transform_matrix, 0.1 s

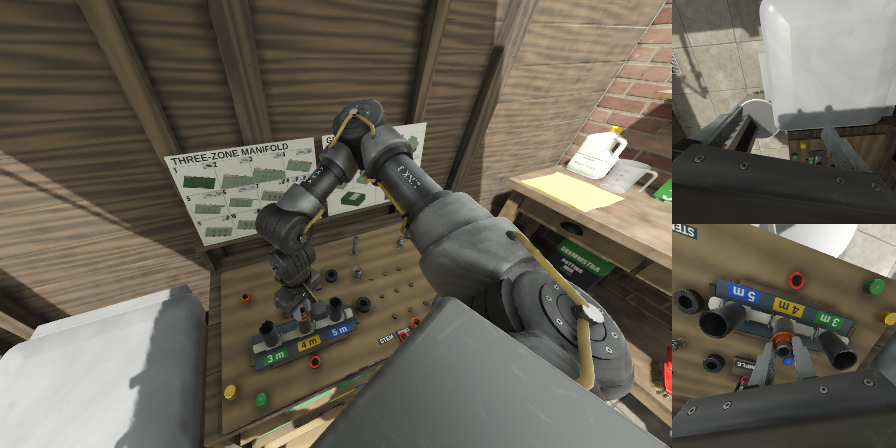R 406 -191 141, 0 0 -100, -19 98 0, 24. L 440 352 346, 0 0 -100, 80 -60 0, 110. Base. Camera 114 -56 693, 58 -51 -64, -66 -75 0
right matrix: -0.982 -0.191 0.004 0.406 -0.191 0.982 -0.002 -0.191 -0.003 -0.002 -1.000 0.141; gripper: 0.024
left matrix: 0.601 0.799 0.003 0.440 0.799 -0.601 -0.003 0.352 -0.001 0.004 -1.000 0.346; gripper: 0.110
base: 0.000 0.000 0.000

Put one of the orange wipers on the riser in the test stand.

right matrix: -0.982 -0.191 -0.002 0.406 -0.191 0.982 -0.008 -0.191 0.003 -0.008 -1.000 0.140; gripper: 0.035
left matrix: 0.601 0.799 0.002 0.441 0.799 -0.601 -0.003 0.352 -0.001 0.004 -1.000 0.346
